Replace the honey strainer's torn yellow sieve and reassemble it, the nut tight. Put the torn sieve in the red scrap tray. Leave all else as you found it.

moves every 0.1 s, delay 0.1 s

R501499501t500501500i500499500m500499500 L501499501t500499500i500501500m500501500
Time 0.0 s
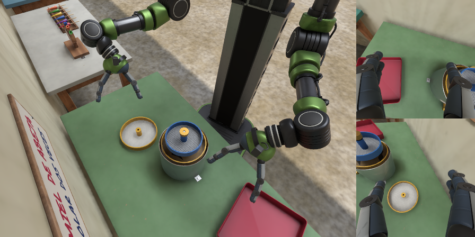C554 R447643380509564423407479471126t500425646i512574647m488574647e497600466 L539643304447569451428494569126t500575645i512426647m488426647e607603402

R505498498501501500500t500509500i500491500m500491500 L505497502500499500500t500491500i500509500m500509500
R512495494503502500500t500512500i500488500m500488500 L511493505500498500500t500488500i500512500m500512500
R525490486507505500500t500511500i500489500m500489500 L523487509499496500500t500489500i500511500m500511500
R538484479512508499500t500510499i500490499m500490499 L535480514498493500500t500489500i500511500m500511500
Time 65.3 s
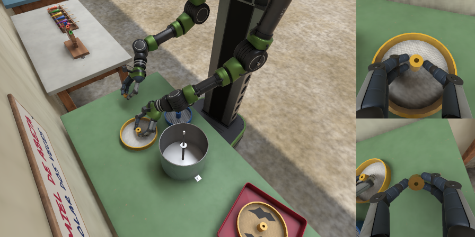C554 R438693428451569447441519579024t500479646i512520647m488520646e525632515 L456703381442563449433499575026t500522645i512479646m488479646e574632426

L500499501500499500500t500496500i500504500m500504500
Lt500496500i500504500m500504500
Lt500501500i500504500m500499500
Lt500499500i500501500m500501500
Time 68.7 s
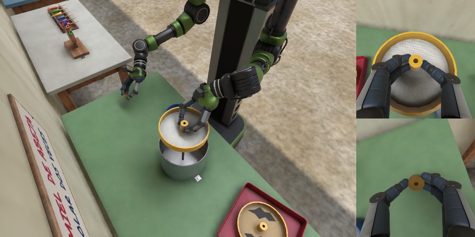C554 R438693428451569447441519579024t500479646i512520647m488520646e525632515 L507645349442565450436501577018t500518645i512483646m488483647e593634434

L501510501501500497500
L501507501
hold
hold
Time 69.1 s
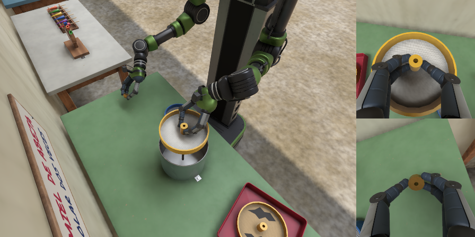C554 R438693428451569447441519579024t500479646i512520647m488520646e525632515 L507648349444567451436502577018t500518645i512483646m488483647e593634434

hold
L501508501
L501518501
L501531501
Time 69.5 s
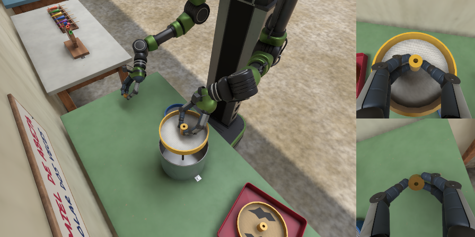C554 R438693428451569447441519579024t500479646i512520647m488520646e525632515 L507651349444567451436502577018t500518645i512483646m488483647e593634434

L501539501t500492498m500508497
L501544501
L500543501
L500535501
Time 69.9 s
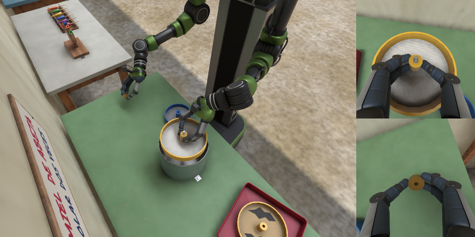C554 R438693428451569447441519579024t500479646i512520647m488520646e525632515 L507664349444567451436502577018t500518645i512483646m488483647e594634436

L500525501
L501514501
hold
hold
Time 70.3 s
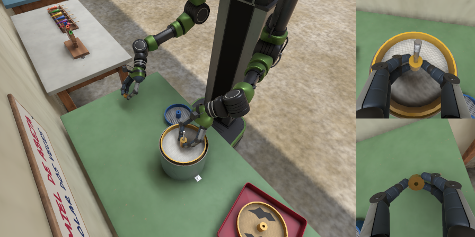C554 R438693428451569447441519579024t500479646i512520647m488520646e525632515 L507671349444567451436502577018t500518645i512483646m488483647e594634437

hold
L500501501500499500500t500496499i500504499m500504499
Lt500501500i500501500m500501500
L501499502t500502500i500498500m500498500
L503496503t500503500i500497500m500497500
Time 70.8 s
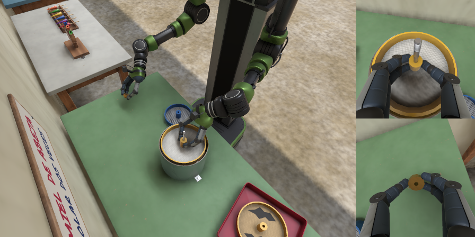C554 R438693428451569447441519579024t500479646i512520647m488520646e525632515 L507671349445567451435502576020t500519645i512482647m488482647e595634437

L507490507t500503500i500496500m500496500
L511484511t500507500i500492500m500492500
L517476519500502500500t500513500i500487500m500487500
L521472527500505500500
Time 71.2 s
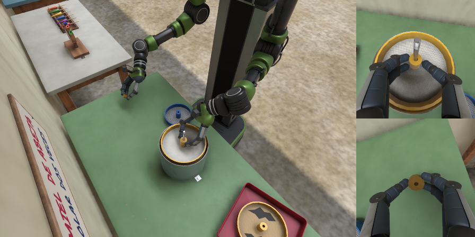C554 R437693428451569447441519579024t500479646i512520647m488520646e525632515 L509668352445567451435502576031t500524645i512477647m488477647e596634440

L521474537500508501500
L518481546500510501500
L512494557500512501500
Rm500495499 L506507565501515500500
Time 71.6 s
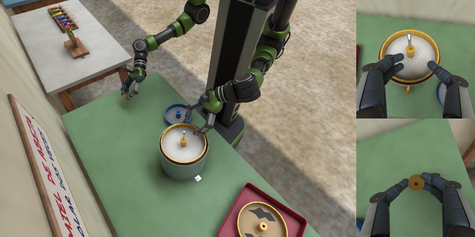C554 R438693428451569447441519579024t500479646i512520647m488520646e525632515 L515660364440567456442502581050t500534645i512467647m488467647e602632451

L498521569501517501500
L492532568501519501500
L487541564501519501500
L485547559501518501500
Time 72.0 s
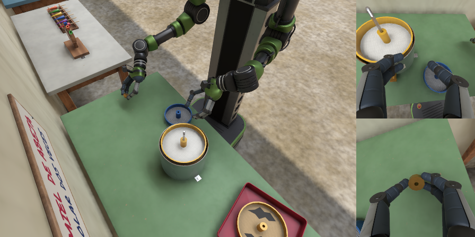C554 R438693428451569447441519579024t500479646i512520647m488520646e525632515 L514667387432567469459501591050t500534645i512467647m488467647e611629458

L483550552501516501500
L483549544501513501500
L485543531500510500500
L489534519500507500500
